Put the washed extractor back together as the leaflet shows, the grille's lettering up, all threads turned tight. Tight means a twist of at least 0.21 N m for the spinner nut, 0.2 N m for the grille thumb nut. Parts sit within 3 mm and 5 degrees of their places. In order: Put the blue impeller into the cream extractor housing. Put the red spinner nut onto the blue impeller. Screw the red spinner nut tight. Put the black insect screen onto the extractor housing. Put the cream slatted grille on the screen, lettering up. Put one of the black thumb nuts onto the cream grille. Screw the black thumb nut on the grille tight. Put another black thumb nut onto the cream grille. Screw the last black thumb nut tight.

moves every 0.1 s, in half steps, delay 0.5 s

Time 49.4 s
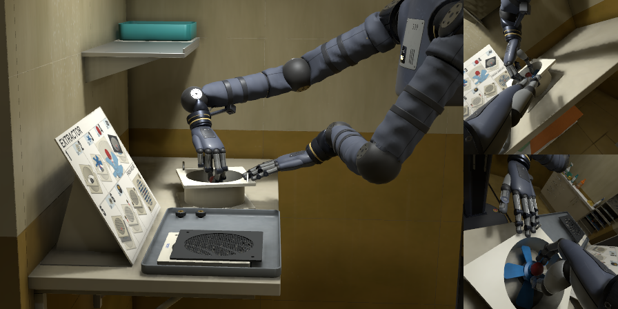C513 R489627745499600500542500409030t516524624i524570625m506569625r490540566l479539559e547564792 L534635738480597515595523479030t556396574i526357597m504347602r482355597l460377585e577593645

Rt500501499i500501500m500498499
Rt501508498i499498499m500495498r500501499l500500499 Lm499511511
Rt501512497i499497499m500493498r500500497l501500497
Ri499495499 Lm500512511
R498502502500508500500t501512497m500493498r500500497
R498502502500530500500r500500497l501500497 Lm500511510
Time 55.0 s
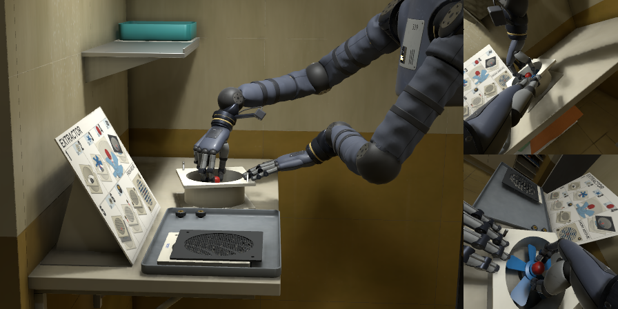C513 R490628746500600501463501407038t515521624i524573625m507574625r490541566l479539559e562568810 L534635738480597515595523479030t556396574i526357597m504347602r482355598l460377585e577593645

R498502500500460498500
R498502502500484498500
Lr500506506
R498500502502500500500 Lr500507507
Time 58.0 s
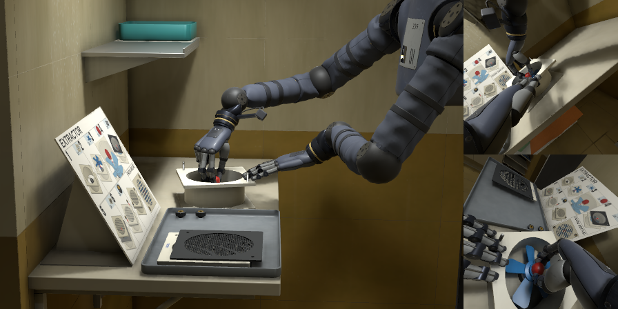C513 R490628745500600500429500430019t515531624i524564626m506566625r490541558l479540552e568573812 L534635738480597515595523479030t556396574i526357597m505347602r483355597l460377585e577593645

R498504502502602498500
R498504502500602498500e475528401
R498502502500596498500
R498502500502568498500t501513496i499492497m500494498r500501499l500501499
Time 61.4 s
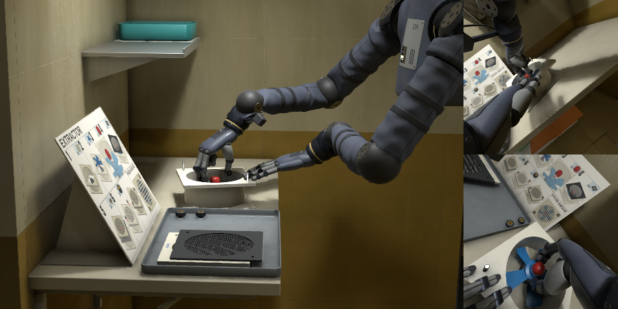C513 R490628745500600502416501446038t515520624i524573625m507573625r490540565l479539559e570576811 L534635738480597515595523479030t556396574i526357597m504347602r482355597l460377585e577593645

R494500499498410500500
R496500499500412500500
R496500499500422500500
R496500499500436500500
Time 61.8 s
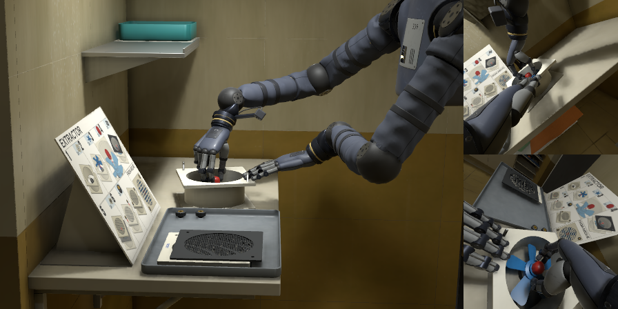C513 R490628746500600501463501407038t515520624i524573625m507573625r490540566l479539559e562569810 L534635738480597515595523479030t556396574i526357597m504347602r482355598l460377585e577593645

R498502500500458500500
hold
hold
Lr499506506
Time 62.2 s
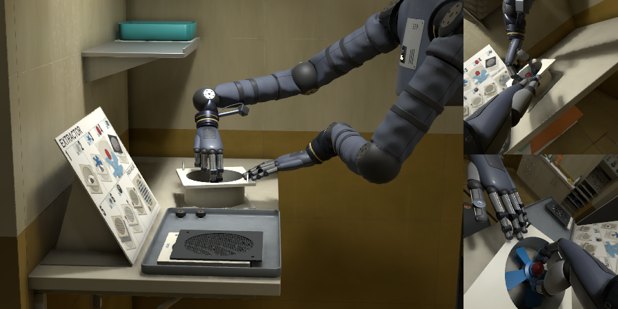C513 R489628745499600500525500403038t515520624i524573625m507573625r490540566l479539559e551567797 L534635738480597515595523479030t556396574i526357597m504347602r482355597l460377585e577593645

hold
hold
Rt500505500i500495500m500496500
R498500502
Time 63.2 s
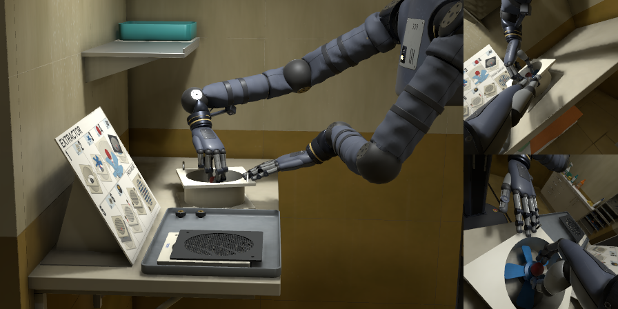C513 R489628745499600499542500409030t515524624i524569625m507570625r490540566l479539559e547565792 L534635738480597515595523479030t556396574i526357597m504346602r482355597l460377585e577593645

Rt500507498i499494498m499497499r500500499l500500499 Lr500506507
Rt501512496i499491498m500496497r500500497l501500497
R498502502500506498500t501509497i499493498m500496498
R498502502500528498500t501510497i499493498m500496498r500500497 Lr500506506
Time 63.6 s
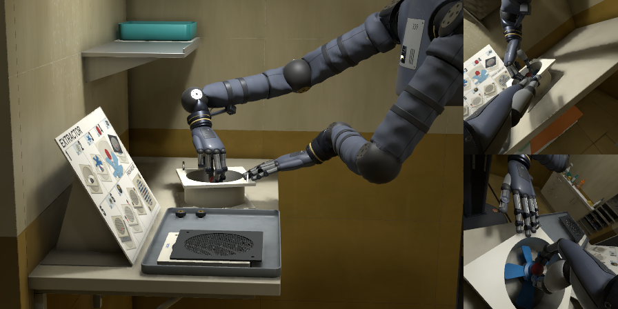C513 R489628745499600499542500409023t515528625i524566626m507565626r490540566l479539559e547565792 L534635738480597515595523479030t556396574i526357597m504346602r482355597l460377585e577593645

R498502502500556500500m500496499r500500497l501500497 Lr500505506
R500502502500580502500e554516574
R500502502500592500500t502511497i498492498m500496499r500500497
R500502502500592500500t502513497i498491498m500495499r500501497l500500498 Lm499514513r500510509
R500502502500590500500t503515496i498490498m500494498e554514546 Lr500510509
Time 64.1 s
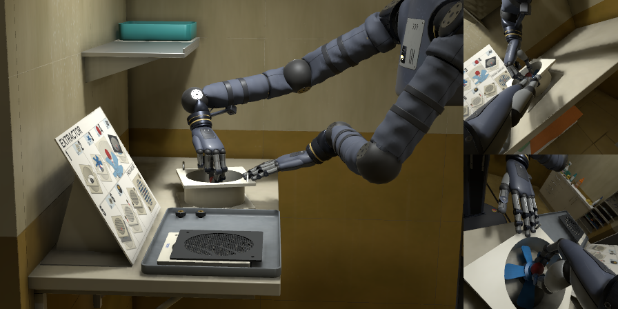C513 R489628745500600500534500406020t515530624i525565625m506565624r490540563l479539557e549566794 L534635738480597515595523479030t556396574i526357597m505346602r483355597l460377585e577593645

R500502500500586500500r500501498l500501498 Lr500509508
R500502500500582502500i498490497r500501498 Lr499506505
R500504500500582502500 Lr499505505
R500504500500588500500 Lr500506505
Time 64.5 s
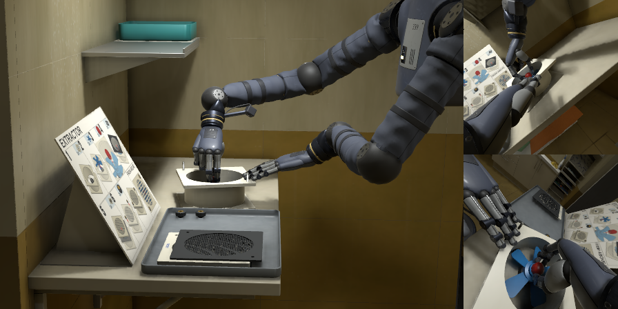C513 R489628745500600501472501404020t514530624i524565625m506564625r490540559l479539554e560569808 L534635738480597515595523479030t556396574i526357597m504346602r483355598l460377585e577593645

R500502500500592498500r499501499l500501499 Lr500507506
R498502500500596498500 Lm500513512r500507507
R498504500500600500500 Lr500506506
R498502500502602500500 Lr500505506
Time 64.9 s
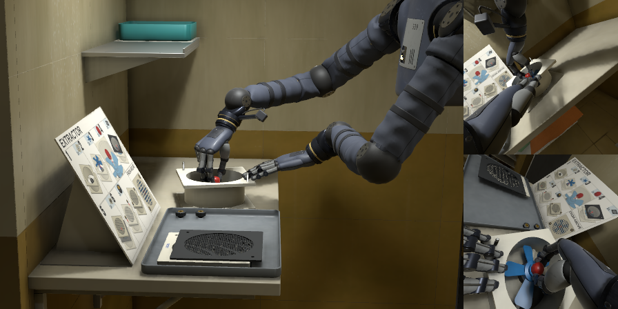C513 R490628745499600500422500438019t514530624i524565626m506564625r490542557l479540552e568572813 L534635738480597515595523479030t556396574i526357597m504347602r482356597l460377585e577593645

R498502500502602498500 Lr500506507
R498502500503602496500 Lr500506507
R498502500502592498500t504515495r500501500l500501500
R498502500502564498500 Lr500506506
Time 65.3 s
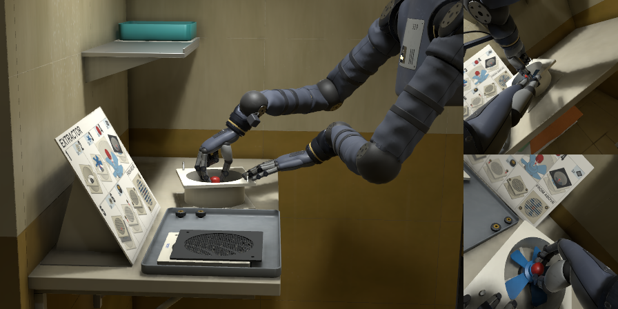C513 R490628745500600499400500503019t514530624i524565625m506564625r490542556l478541551e571583803 L534635738480597515595523479030t556396574i526357597m504347602r482356597l460377585e577593645

R498502500500536498500
R498502500500522498500
R498502500500520498500t504514496m500496498 Lr500506507
R498502500500520498500
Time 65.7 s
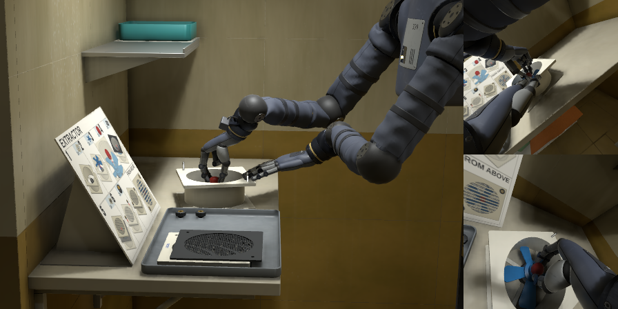C513 R490628745499600500427500568019t514530624i524564625m506564625r490542556l478541551e568591782 L534635738480597515595523479030t556396574i526357597m504347602r482355597l460377585e577593645

R498502500500518498500t503510497i498493498m500498499 Lm500513513
hold
hold
Lm499514513
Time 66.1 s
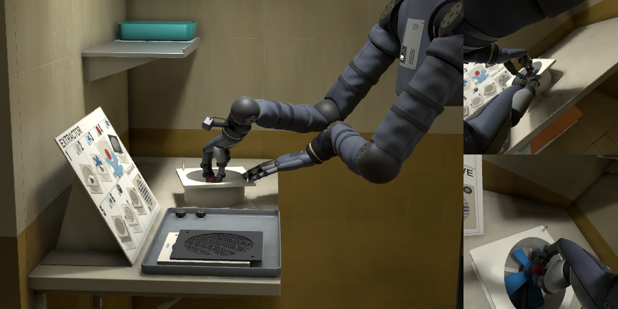C513 R490628745499600500443500582019t515530624i524564625m506564624r490543556l478542551e566591775 L534635738480597515595523479030t556396574i526357597m504347602r482355597l460377585e577593645

Lr499506507
Rt502507499i499495499m500498500
Rt500502500i500499500m500499500 Lr499506506
R498502500500498500500t500499500i500501500m500501500
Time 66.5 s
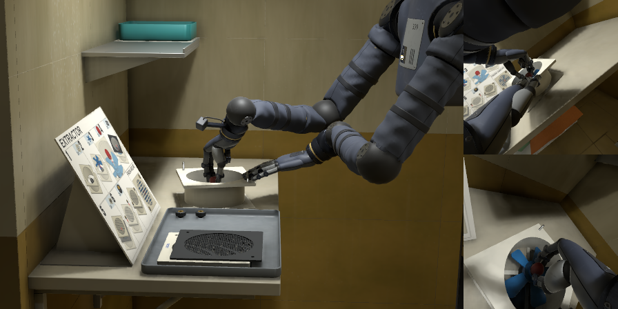C513 R490628745500600500450500587020t515529624i524565625m506564624r490543556l478542551e565591773 L534635738480597515595523479030t556396574i526357597m504346602r483355597l460377585e577593645

R498502500500494500500t500498500i500502500m500503500e498496510
R498502500500488500500t500496500i500503500m500504500e500498518
R498502502500474500500t500494500i500506500m500506500r500500501l500500501
R498502502500456498500t500494500i500506500m500507500r500498503l501498503
R498502502500434498500m500505500r500499503l501497504
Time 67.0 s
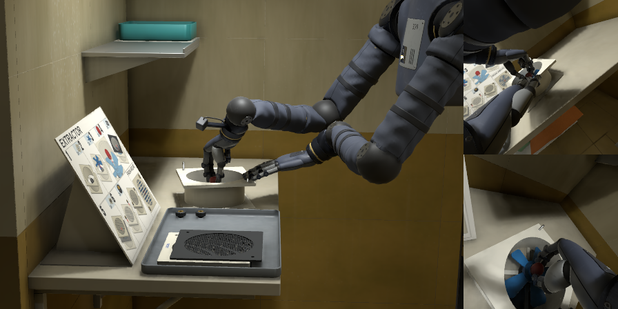C513 R490628745500600500449500586022t515528624i524566626m506564625r490543556l478542551e565591773 L534635738480597515595523479030t556396574i526357597m504347602r482355598l460377585e577593645

R499502504498418500500r500498506l500499504
R501502504498412500500t500499500r500500504l500499502e524476593 Lr500506507
R500500502500410500500r500500504l500500502
R498502502500410500500r500500502
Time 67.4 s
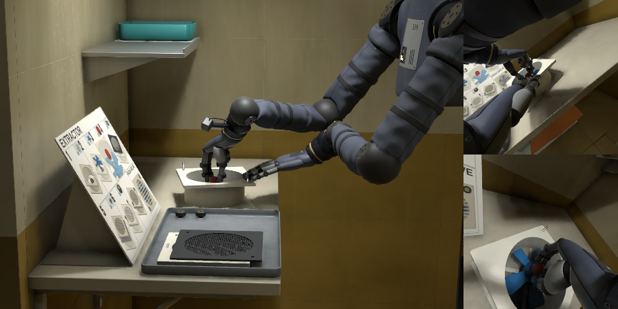C513 R489628745500600501434500575033t515523624i524572626m506571625r490543557l478541552e566591779 L534635738480597515595523479030t556396574i526357597m504347602r482355597l460377585e577593645

R498502502498410500500r500500502l501500502 Lm500513513
R498500502498410500500r500500502 Lr500507507
R497502504498412500500r500500502l500500502
R495502503498414500500r500499501l500500502
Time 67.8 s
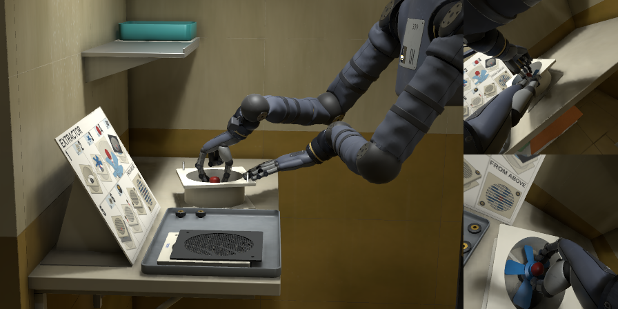C513 R490628745500600501402500521037t515521624i524573626m506573625r490541563l478539556e570586797 L534635738480597515595523479030t556396574i526357597m504347602r482355598l460377585e577593645

R493500503498414500500r500499501e466444526 Lr500506505
R493500503498416500500
R493500505498418500500
R496500501498416498500 Lr500506506
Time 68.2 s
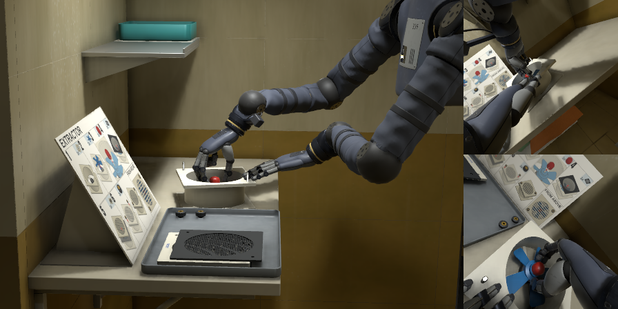C513 R490628745500600502410501457037t515521624i524573626m506573625r490541565l479539558e570577810 L534635738480597515595523479030t556396574i526357597m504347602r482355598l460377585e577593645

R496498501498412498500 Lr500505506
R494500499498410500500 Lm500513512
R494502499498412500500 Lr500506506
R496500499500424500500 Lr500506507
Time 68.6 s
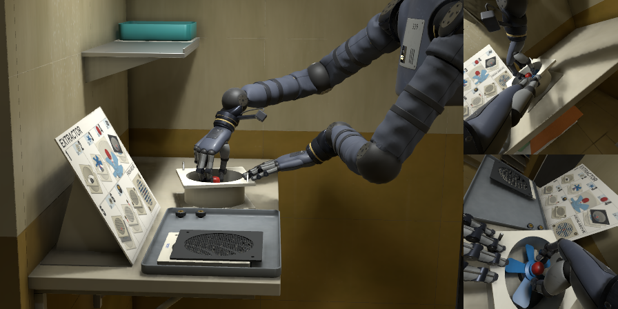C513 R489629746499600501452501412037t515521624i524573626m506573625r490540566l478539559e563568812 L534635738480597515595523479030t556396574i526357597m504346602r482355597l460377585e577593645

R498500500500440500500
R498502502500464500500 Lr500507507
R498502502 Lm500513513r500507507
R498502502502498498500
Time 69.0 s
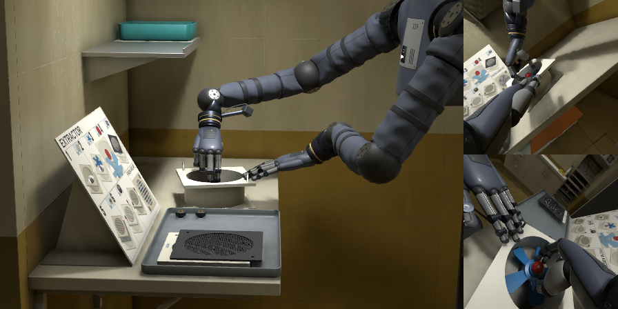C513 R489628745499600500507500400037t515521624i524573626m506573625r490540566l478539560e555567804 L534635738480597515595523479030t556396574i526357597m504346602r482355597l460377585e577593645

hold
hold
Rt500502501i500495500m500498501
Rt500504501i500494500m500496501 Lm499514513
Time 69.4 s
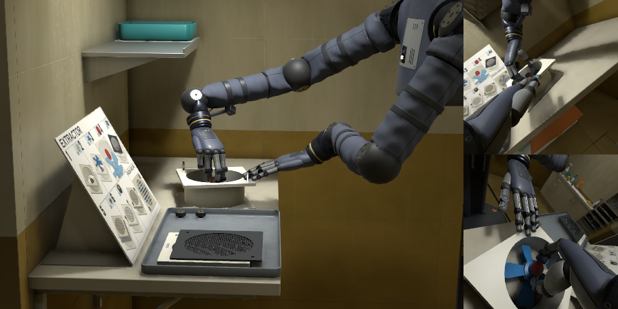C513 R489628745499600499542499409037t515521624i524573626m506573625r490540566l478539560e547564792 L534635738480597515595523479030t556396574i526357597m505347602r483355597l460377585e577593645

Rt500504500i500494499m500496500 Lr499506507
Rt500506500i500493500m500494500
Rt500506500i500497500m500494500
Rt500505500i499500500m500495500 Lr500506506
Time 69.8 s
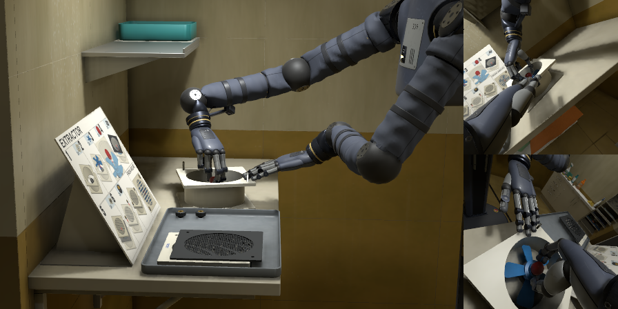C513 R489628745500600500543500409037t515521624i524573626m506573625r490540566l478539560e546564791 L534635738480597515595523479030t556396574i526357597m505346602r483355597l460377585e577593645

Rt500505500m500494500 Lr499505505
Rt500501499i500497499m500499499
Rt501505499i500494499m500497499r500500499 Lm499513512r500506506
Rt501511497i500491498m500494497r500500497l501500497 Lr500506506
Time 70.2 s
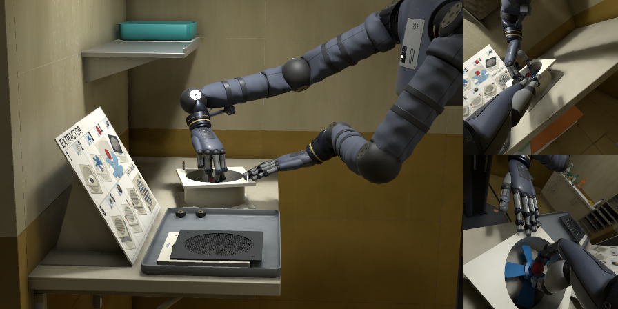C513 R489628745500600500542500409024t515527625i524567626m506567626r490540566l478539560e546564791 L534635738480597515595523479030t556396574i526357597m504347602r482355598l460377585e577593645

R498502502500502500500t502516495i499489497m500491496
R500502502500522500500t501516494r500500497
R500502502500548500500t501511497i498492498m500495498r500500497l501500498
R499502504500574500500t502511497m499495498l501500498e549514569
R499500504500590500500t503513496i498492498m499494498r500500497l500500498
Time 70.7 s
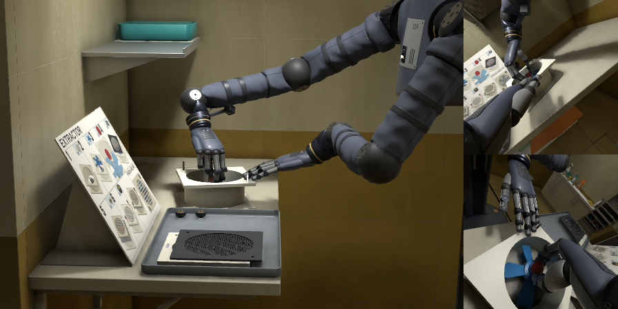C513 R489628745500600500542500409020t515530624i524566626m506564625r490540565l479539559e546564791 L534635738480597515595523479030t556396574i526357597m504347602r482355597l460377585e577593645

R500500502500594502500t503515496i499491498m499493498r500500497l500500498
R500502500498592502500t503515495i499490497m500492497l500500498
R500502500498588502500r500501497l500501498e553524533 Lm500514513
R500502500498586500500i498490497l500501498e546536513
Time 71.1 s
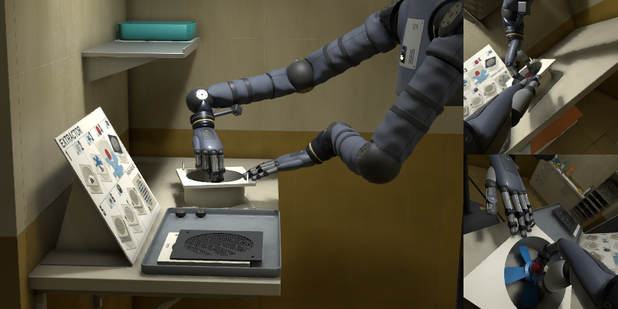C513 R489628745500600501512501401019t514531624i524566625m506564625r490540561l479539556e552566800 L534635738480597515595523478030t556396574i526357597m504347602r482355597l460377585e577593645

R498502498500586500500
R498502498500588500500
R498500498500592500500t503516495r499501499l500501499
R498500498500596500500
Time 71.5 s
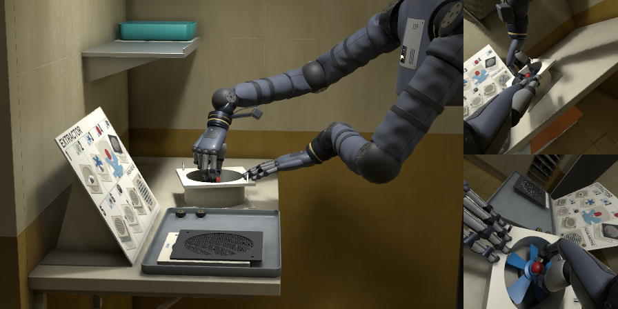C513 R489628746500600501448500415018t514531624i525566625m506563625r490540558l479540553e564569812 L534635738480597515595523479030t556396574i526357597m504347602r482355597l460377585e577593645

R496502497502600500500
R496502497502602500500m500494498r500502499
R496500497502598500500
R496500497502574500500
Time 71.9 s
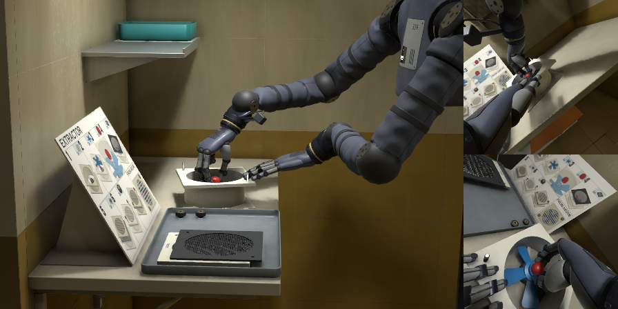C513 R489628746501600500407501464018t514531624i524565625m506563625r490541557l478541552e570578810 L534635738480597515595523479030t556396574i526357597m504347602r482355597l460377585e577593645

R495500497502548500500
R494500499500536500500
R496500499500534500500
R496500499500534498500t505517495
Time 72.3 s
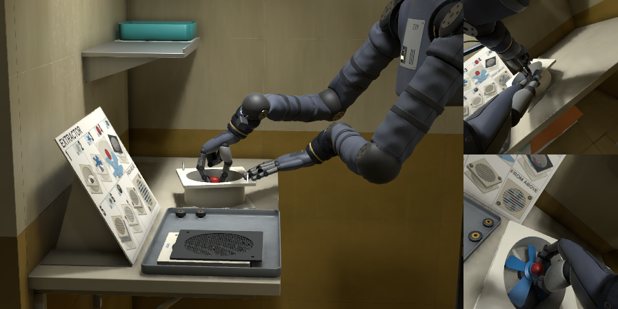C513 R490628745500600500406500535018t514530624i524564625m506563625r490543556l478541551e571588793 L534635738480597515595523479030t556396574i526357597m504347602r482355597l460377585e577593645

R494500499500532498500 Lm500513513
R494500499500528498500 Lr499506507
R494500499502524500500 Lm499513513
R494500499502520500500
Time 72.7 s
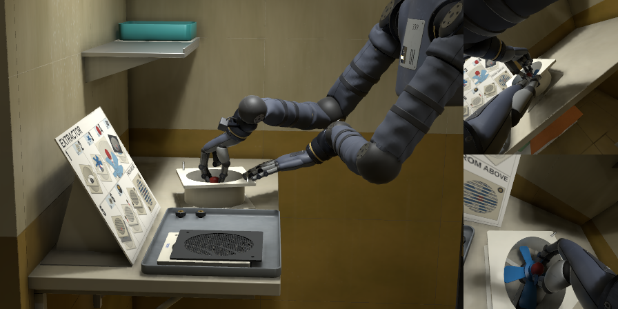C513 R490628745500600500422500562018t513530624i524564625m506563625r490543556l478541551e569591784 L534635738480597515595523479030t556396574i526357597m504347602r482355597l460377585e577593645

R494500499500520500500 Lr499506506
R494500499498520500500t506517495 Lr499505505
R494500499500518500500
R494500499500512498500 Lr500506507
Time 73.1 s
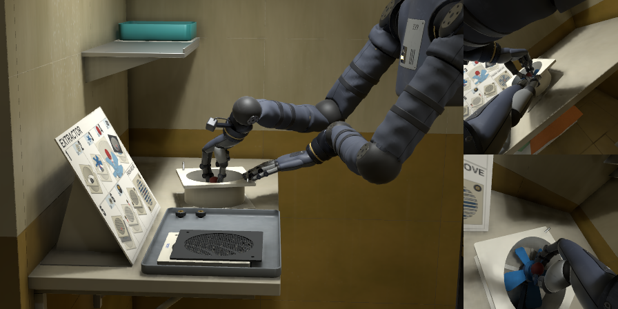C513 R490628745500600500437500577018t513530624i524564625m506562625r490543556l478541551e567592777 L534635738480597515595523479030t556396574i526357597m504346602r482355597l460377585e577593645

hold
hold
R498502502 Lr500505505
Lr500506506
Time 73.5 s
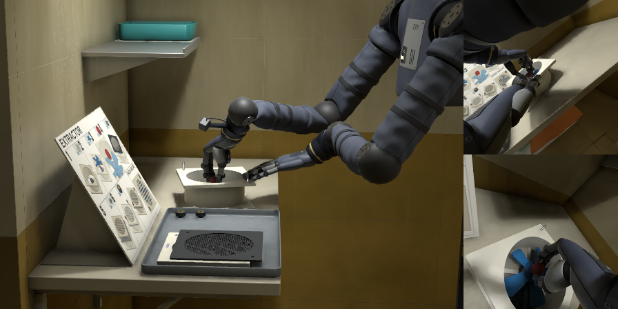C513 R490628745500600500448500586019t514530624i524564625m506562625r490543556l478541551e566592773 L534635738480597515595523479030t556396574i526357597m504346602r482355597l460377585e577593645

Lr500505505
Lm500514512r500506506
R498502502
Lm500514513r500507507
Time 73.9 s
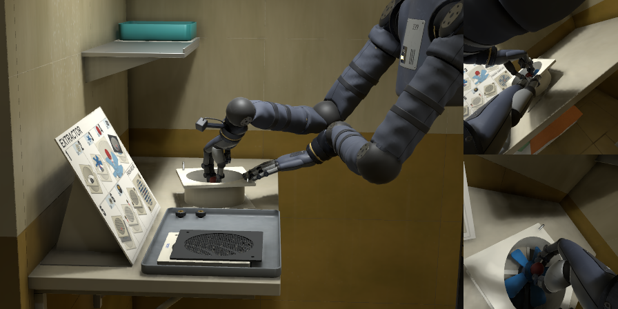C513 R490628745500600500450500587018t515530624i524564625m506562625r490543556l478541551e565591772 L534635738480597515595523479030t556396574i526357597m504346602r482355597l460377585e577593645

Lm500514513
Lm500515514
Ri498492498m500496498
R496502499t502508498i499496499m500498499 Lm499515514
R494500499500498500500t500499500i501500500m500501500
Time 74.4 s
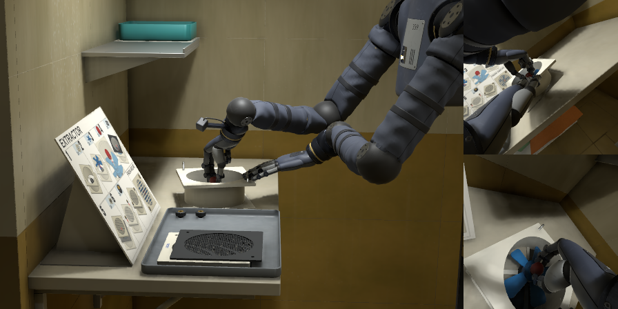C513 R490628745500600500450500587018t515530624i524564625m506562625r490543556l478541551e566592772 L534635738480597515595523479030t556396574i526357597m505347601r483355597l460377585e577593645

R492500498500496500500t500498500i500501500m500502500
R494500499500494500500t500497500i500503500m500503500
R496502499500482500500t501497500i500504500m500504500
R498502500500468500500t501494500i500507500m500509500r500498502l500499501
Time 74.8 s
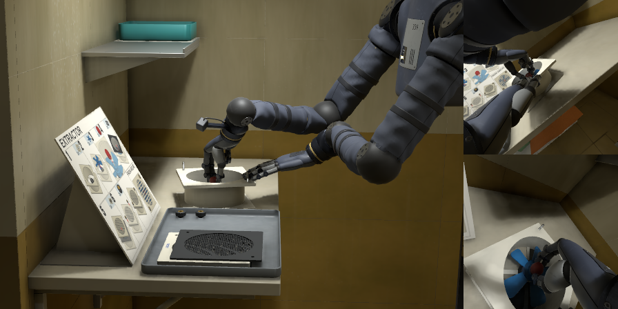C513 R490628745500600500450500587019t515530624i524565625m506562625r490543556l478541551e565592772 L534635738480597515595523479030t556396574i526357597m505347602r483355597l460377585e577593645

R500502500500448500500r500499504l500499503
R500502502500428500500t500496500r500497505l501497504 Lm499515514r499506506
R500502502498416500500r500499506l501499505e523486588
R500502502498414498500
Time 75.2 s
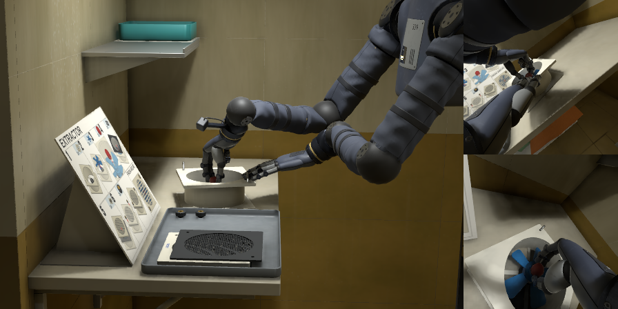C513 R489628745500600501445500583026t515526624i524567625m506566625r490543556l478541551e566592774 L534635738480597515595523479030t556396574i526357597m504347602r483355598l460377585e577593645

R500502502500414500500r500500504l501500503 Lm500514514
R500502500498412500500l500500502 Lr500506507
R500502500498412500500r500500502l500500502
R498500502498412500500e493446566
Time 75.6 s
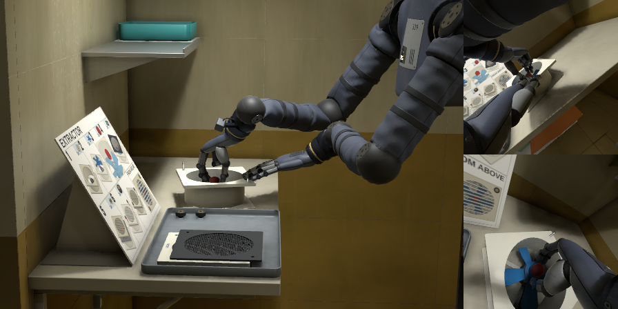C513 R489628745500600501412500548037t515521624i524573625m506573625r490540561l479539555e570591788 L534635738480597515595523479030t556396574i526357597m504347602r482355597l460377585e577593645

R497500504498412500500r500500501 Lm500514513
R497500505498414500500 Lr500506506
R495500503498416500500 Lm500513513r500505506
R496500501498416500500 Lm500514513
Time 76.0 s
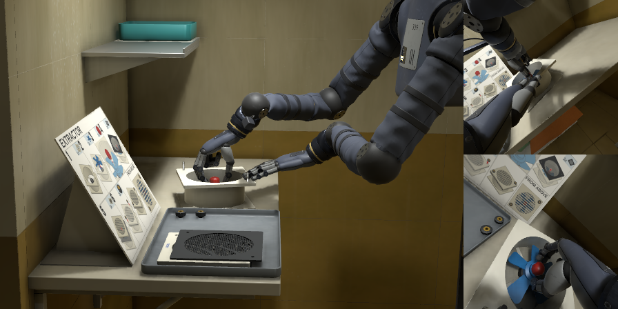C513 R490629745500600501401500485038t515520624i524573625m506573625r490540565l479539558e572583804 L534635738480597515595523479030t556396574i526357597m504347602r482355598l460377585e577593645

R496500501498416500500 Lr500505505
R496502499498414498500 Lr500509509
R496500499498412498500 Lm500513513
R496500499498412500500 Lm500514513r499505505
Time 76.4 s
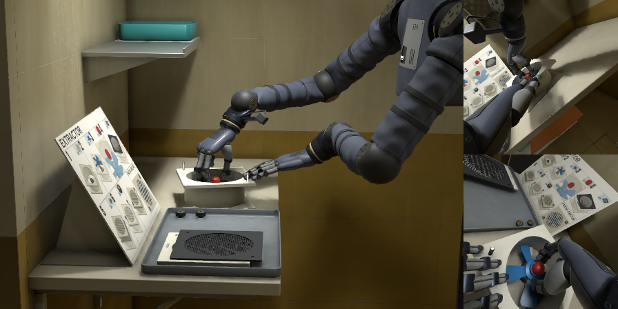C513 R490629746500600501429501429038t515520624i524573625m506573625r490540566l478539559e567572812 L534635738480597515595523479030t556396574i526357597m504347602r482355598l460377585e577593645

R496500499498420500500
R496502499500434500500 Lm499513512
R498502500500456500500
R498500500502480498500
